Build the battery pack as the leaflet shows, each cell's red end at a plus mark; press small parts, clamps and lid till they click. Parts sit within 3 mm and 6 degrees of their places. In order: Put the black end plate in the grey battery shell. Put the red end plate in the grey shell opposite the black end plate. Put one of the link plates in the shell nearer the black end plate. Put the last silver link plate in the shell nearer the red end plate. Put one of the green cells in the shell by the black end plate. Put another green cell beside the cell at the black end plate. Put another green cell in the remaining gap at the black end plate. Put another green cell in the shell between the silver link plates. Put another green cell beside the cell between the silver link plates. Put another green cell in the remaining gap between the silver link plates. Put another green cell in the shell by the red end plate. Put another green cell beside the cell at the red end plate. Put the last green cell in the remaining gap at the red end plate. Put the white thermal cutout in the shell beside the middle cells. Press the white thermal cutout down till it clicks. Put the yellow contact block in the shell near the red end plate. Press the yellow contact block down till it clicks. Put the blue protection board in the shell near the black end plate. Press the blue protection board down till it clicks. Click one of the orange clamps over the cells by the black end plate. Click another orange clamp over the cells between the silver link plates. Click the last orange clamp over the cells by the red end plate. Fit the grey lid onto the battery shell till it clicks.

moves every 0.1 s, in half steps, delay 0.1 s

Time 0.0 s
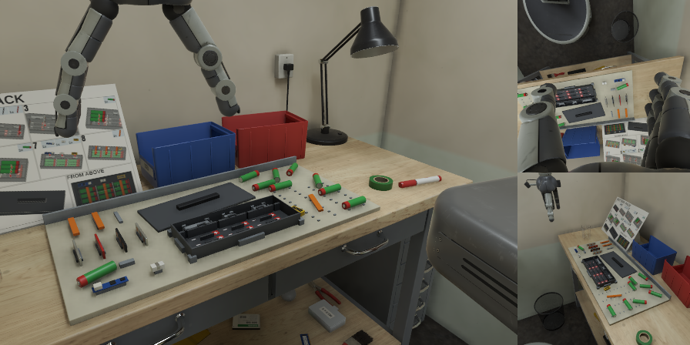C523 R467528359500600500406500465152t500408676i530590678m500590678r470590678e562431354

hold
B503500505
B510500518
B519501535
R498500500 B527501550
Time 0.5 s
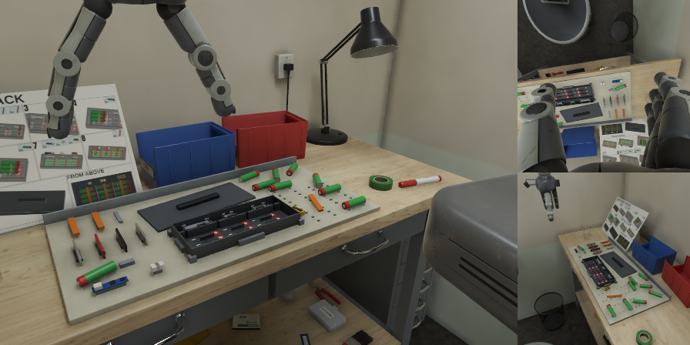C523 R465528356500600500408500462152t500408676i530590678m500590678r470590678e561431355

B533502558
B536502564
B536502563
B532502558
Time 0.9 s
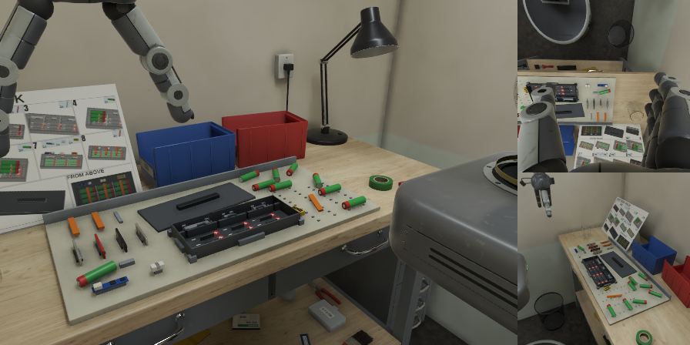C523 R455528345500600500416500446152t500408676i530590678m500590678r470590678e550431361

B526501547
R502500498 B518501531
B509500515
R502500502
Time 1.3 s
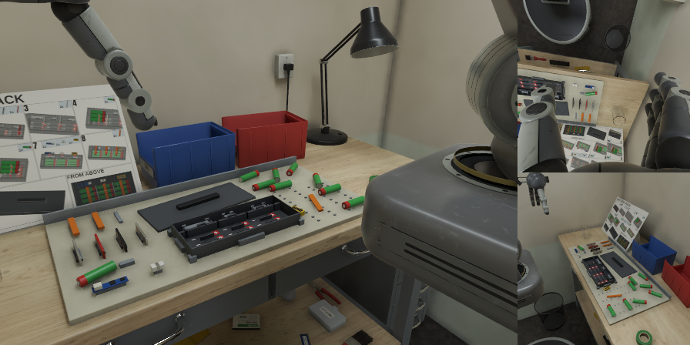C523 R449528336501600500424500436152t500408676i530590678m500590678r470590678e540431364

hold
hold
hold
Ri500501499r500501499
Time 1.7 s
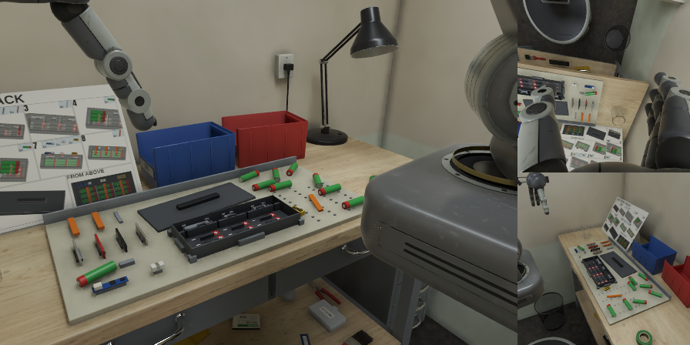C523 R449528336500600500424500436152t500408676i530590678m500590678r470590678e540431364

Ri500509496r500509496
Ri500517491r500517491
Ri500523487r500523487
Ri500519488r500519488
Ri500515489r500515489
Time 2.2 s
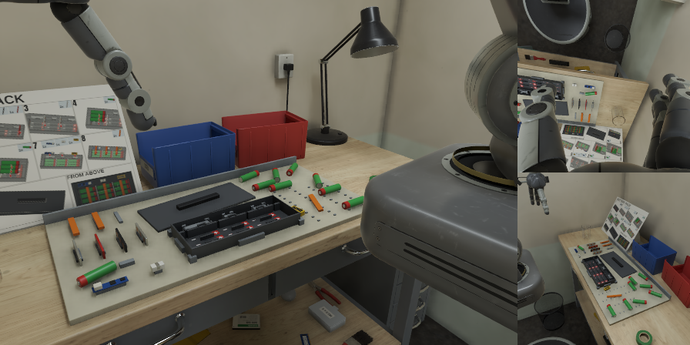C523 R449528336500600500424500436152t500408676i530605671m500590678r470605671e540431364

Ri500510492r500510492
Ri500507495r500507495
Ri500503498r500503498
R499502506t500507500i500504497m500494500r500504497
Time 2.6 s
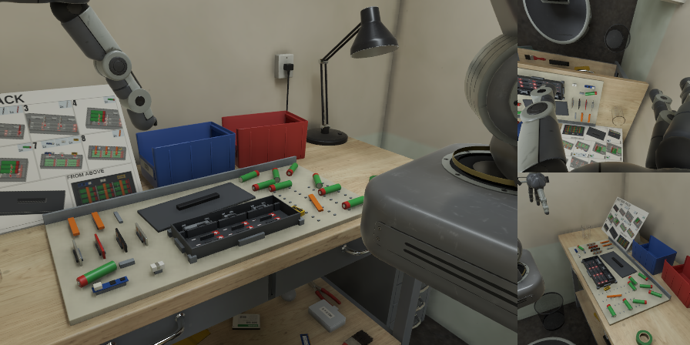C523 R449528336500600500424500436152t500407676i530622659m500590678r470622659e540431364

R494510523t500512500m500488500
R488522551t500511500m500489500
R479536586t500510499m500490499
R471548611t500508499m500489499
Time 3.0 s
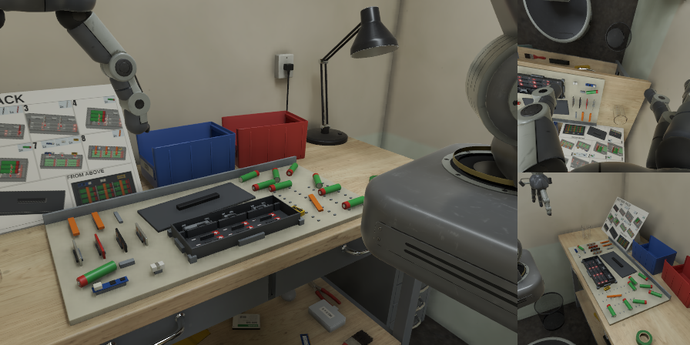C523 R447532344500600500424500435136t500419676i530624657m500578679r470624657e538432367

R467554623t500507500m500489500
R469554625t500506500m500488500
R469554627t500507500m500487500
R468554629t500507500m500488500
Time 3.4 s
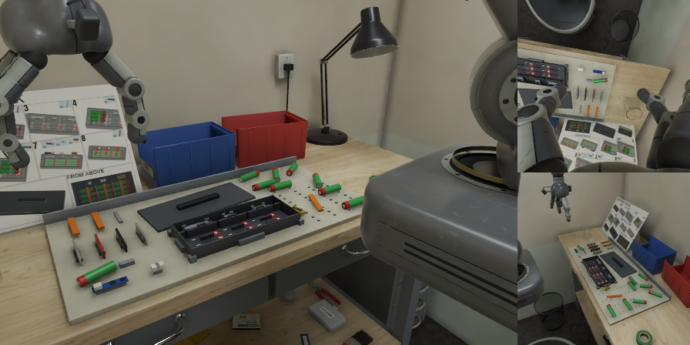C523 R440543371501600499424500435115t500427676i530625657m500565678r470625657e530438378

R468554629t500508499m500488500
R469554623t500508499m500488500
R471554609t500509500m500488500
R479554588t500509500m500488500
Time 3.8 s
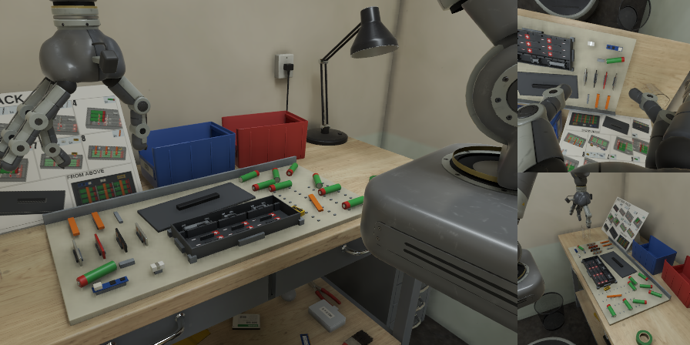C523 R434554395501600499424500435094t500434676i530625657m500552678r470625657e523444387

R488554553t500510500m500488500
R492554523t500510500m500488500
R497554506t500510500m500488500
R500554500t500511500m500488500
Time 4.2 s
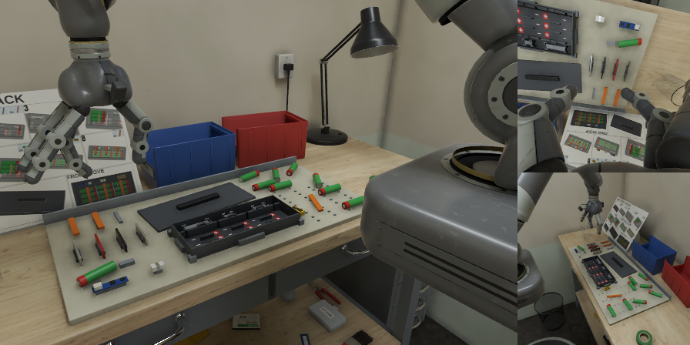C523 R431568409501600499423500436067t500446676i530625657m500536678r470625657e516454395

R500554498t500512500m500488500
R500554498t500512500m500488500
R500554500t500512500m500495500
R500556500t500512500m500495500
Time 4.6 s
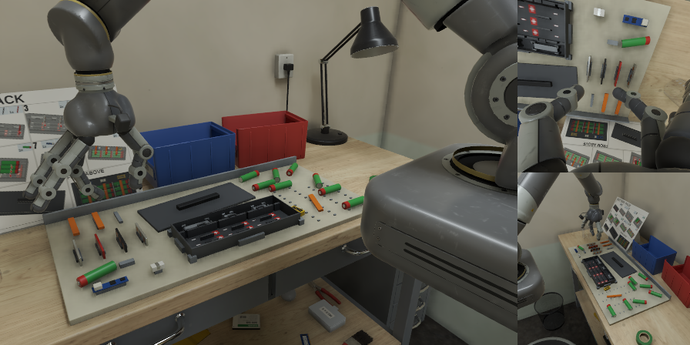C523 R431580409501600500423500436040t500458676i530625657m500522678r470625657e512458397

R500556498t500512500m500496500
R502550498500502502500t500512500
R502540500499506504500t500512500
R502526502497512506500t500502499i500500501m500496499r500500501
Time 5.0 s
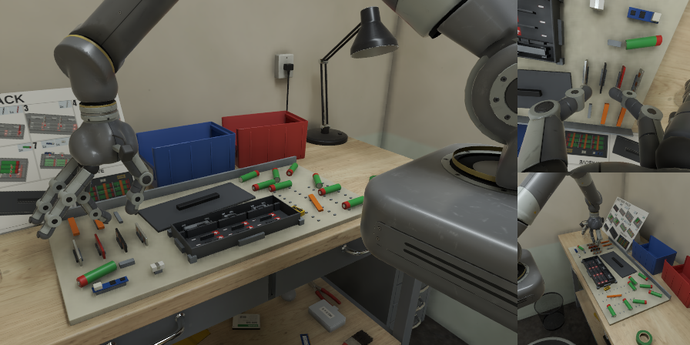C523 R431591408500600499423500436025t500470676i530625657m500518678r470625657e509462398

R502516500495516505500t500508497i500496504m500485494r500496504
R500508500497514506500t500505500i500500501m500501500r500500501
R500504500499508504500t500507498i500498502m500493497r500498502
Rt500498501i500502498m500508503r500502498
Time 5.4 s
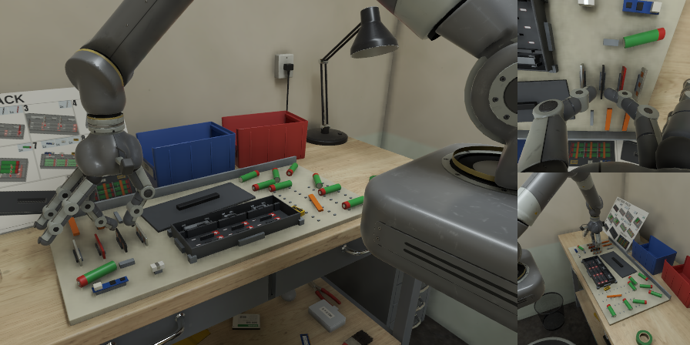C523 R431595409496600498417496445009t500479675i530624658m500511676r470624658e509463400

Rt500500501i500501499m500501500r500501499
Rt500500501m500507502
R500502500i500503497r500503497
R500508498498500502500
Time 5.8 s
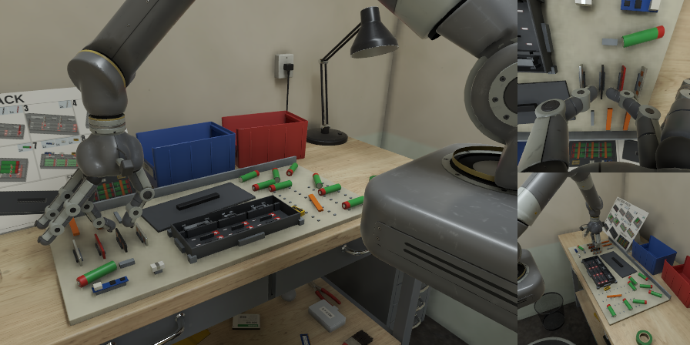C523 R431595409496600498416495445012t500479675i530623659m500514677r470623659e509463400

R502516498
R502524498
R500524498
R500518500
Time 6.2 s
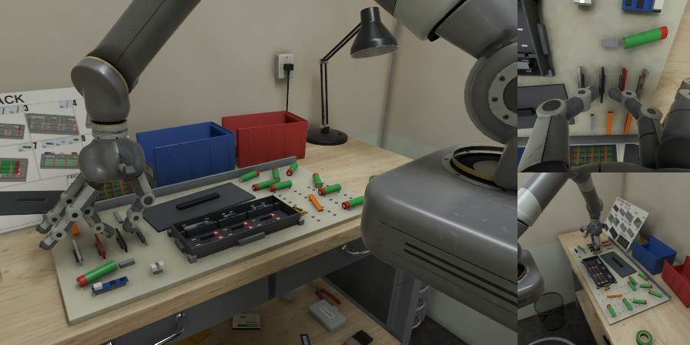C523 R431600408495600496416494445014t500480675i530622659m500517678r470622659e508466401

R500512502
hold
hold
Rt500501501i500502498m500499501r500502498
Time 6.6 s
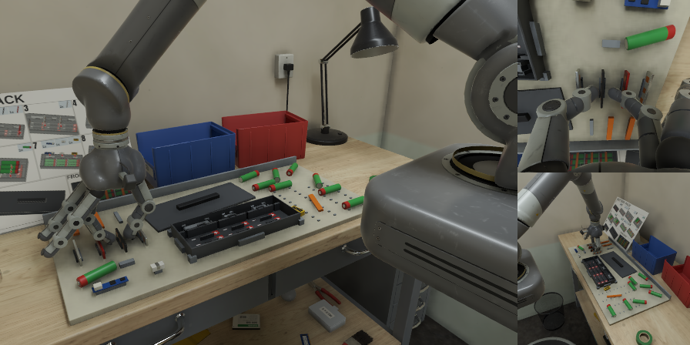C523 R431602408495600497416494445014t500480675i530622659m500517678r470622659e507467401

Rt500504501m500496501
Rt500504500
Rt500505500i500503497m500494500r500503497
Rt500506500m500494500
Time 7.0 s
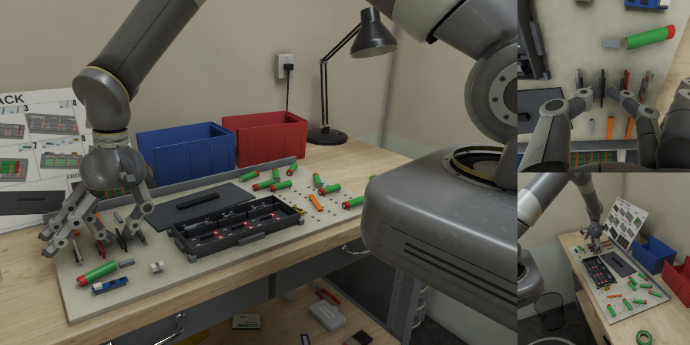C523 R431602408495600497416494445008t500483676i530621660m500514679r470621660e507467401

Rm500494500
Rt500505500m500495500
R500496500t500502499m500496498
R500492500t500504498i500500499m500492496r500500499
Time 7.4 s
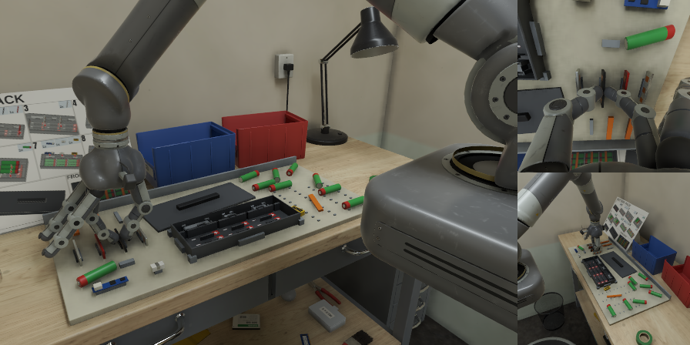C523 R431601408495600497416494445001t500487677i530621661m500511679r470621661e507466401

R500486500i500497503r500497503
R502482498t500506498i500495504m500491497r500495504
R512474498i500496503r500496503
R525464498
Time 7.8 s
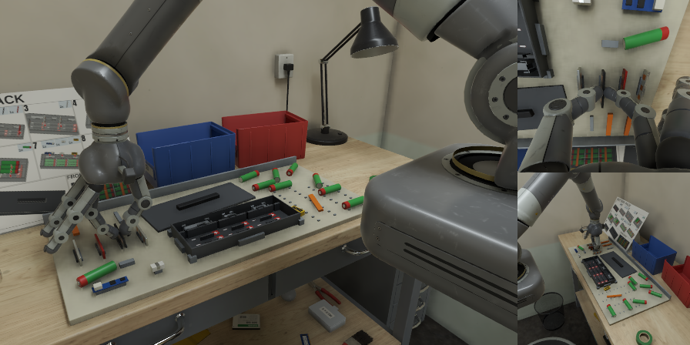C523 R432597408495600497416494445000t500487676i530615665m500510679r470615665e510463400

R549460497499500504500i500496503r500496503
R574466495499500506500
R590482495499500506500
R592500494499500506500
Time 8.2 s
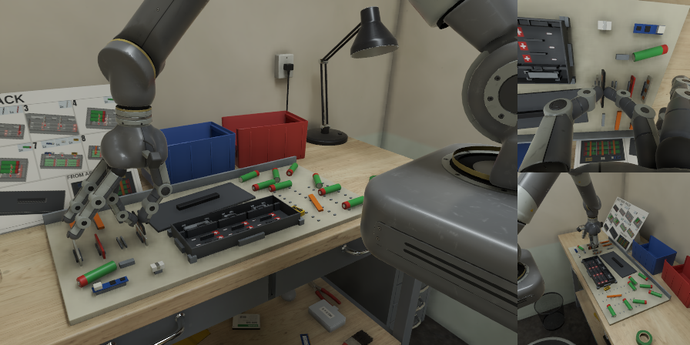C523 R446591407491600497417491445000t500487676i530612668m500510679r470612668e522452399

R590512493499500506500
R586516493499500504500
R568514494499500504500
R543510496
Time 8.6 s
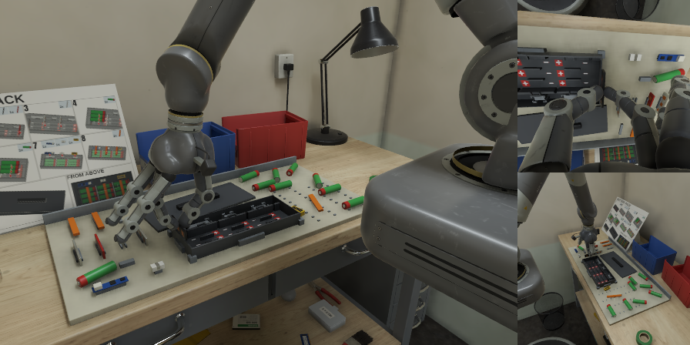C523 R463593406487599497417487445000t500487676i530611668m500510679r470611668e530446399

R522506499
hold
hold
hold
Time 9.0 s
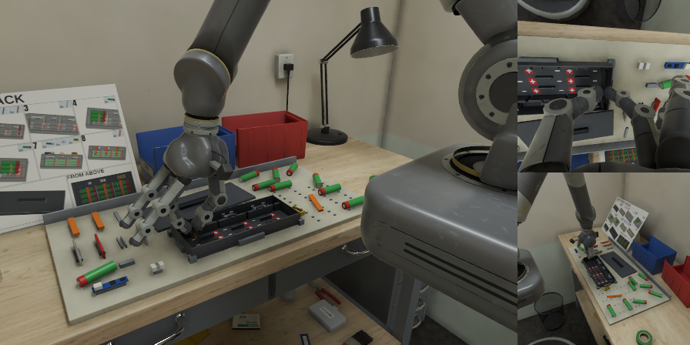C523 R467594405486599496417486445000t500487676i530611668m500510679r470611668e533444399

R500504502
R500508502
R500510502
R500508502
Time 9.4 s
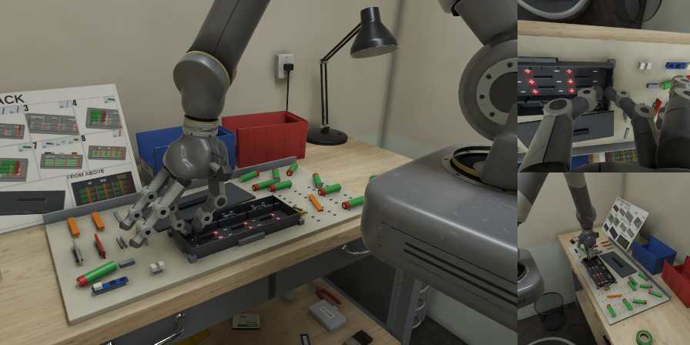C523 R467595406486599496417487445000t500487676i530611668m500510679r470611668e532445400

R500508500
R502506500
R502504498497500504500
R504504499495500505500
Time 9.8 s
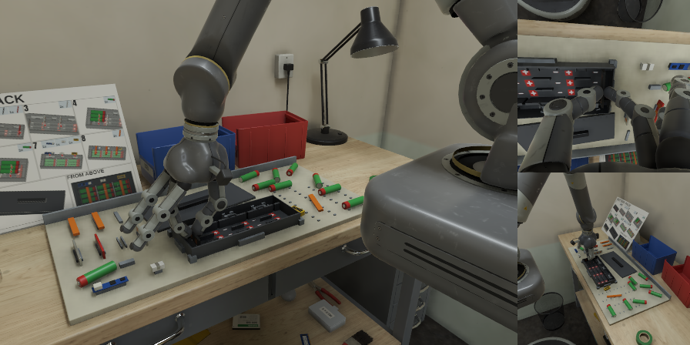C523 R467597406486599496417486445000t500487676i530611668m500510679r470611668e531446400

R506504501491500505500
R502504502489500504500t500504498m500493497
R501504504489498504500t500501499m500498499
R501504504491500505500t500499500m500501500
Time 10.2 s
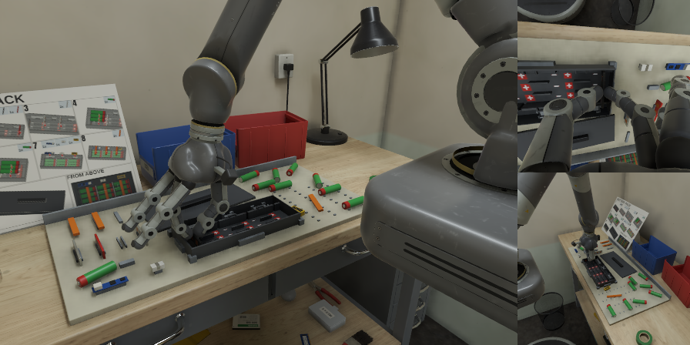C523 R467598406483598490418480446000t500487676i530611668m500510679r470611668e534447406

R501500504493500503500t500498500m500502500
R502500502498500502500t500499500m500501500
Rt500498500m500502500
Rt500496500m500504500
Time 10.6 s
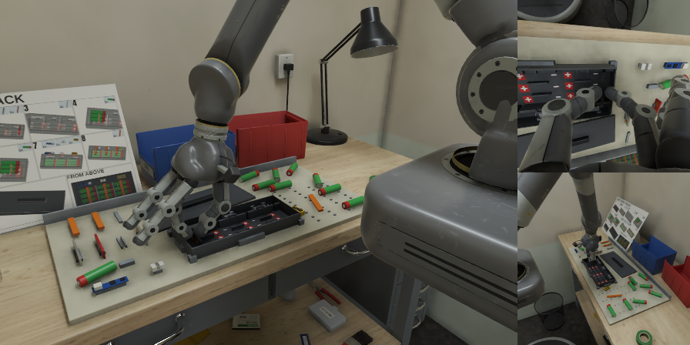C523 R468598406481597487419476447003t500485677i530611668m500511679r470611668e537449411

Rm500505500
Rt500498500m500505500
hold
Rm500504501
